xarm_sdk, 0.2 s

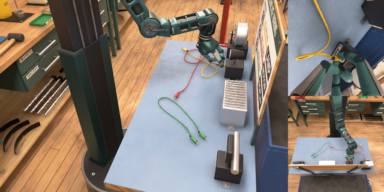R 453 303 52, 54 16 -82, 79 23 57, 21, tips 0 29 104, 12 7 149, -12 7 149. Base. Camera 772 -784 779, -45 63 -64, 84 54 -6
arm.set_servo_cartesian([452.7, 303.4, 52.4, 145.5, 0.0, 106.5])
arm.set_gripper_position(120)
arm.move_thumb(0.0, 29.2, 103.9)
arm.move_index(11.6, 6.7, 149.0)
arm.move_middle(-11.7, 6.8, 148.9)
base.move(0.0, 0.0, 0.0)

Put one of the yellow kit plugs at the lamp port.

arm.set_servo_cartesian([459.8, 305.8, 53.4, 145.0, -0.2, 106.4])
arm.set_gripper_position(30)
arm.move_thumb(0.0, 28.1, 103.0)
arm.move_index(-1.7, -0.9, 140.8)
arm.move_middle(1.7, -0.9, 140.6)
base.move(0.3, 0.0, 0.0)
